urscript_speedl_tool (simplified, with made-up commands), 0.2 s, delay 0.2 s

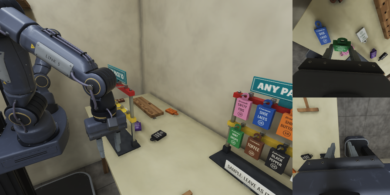R -121 335 382, 0 100 0, -85 0 -53, 40. L -344 424 1112, 26 96 -10, 90 -28 -33, 50. Base. Camera 559, -1 38 92, 100 2 0

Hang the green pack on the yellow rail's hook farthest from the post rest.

right: speedl(in_tool([0.001, -0.004, 0.001, 0.00, 0.00, 0.00]), a=5)
right: rq_move(162)
left: speedl(in_tool([0.002, 0.002, 0.002, 0.00, 0.00, 0.00]), a=5)
left: rq_move(149)
set_base([-0.162, 0.033, 0.00])
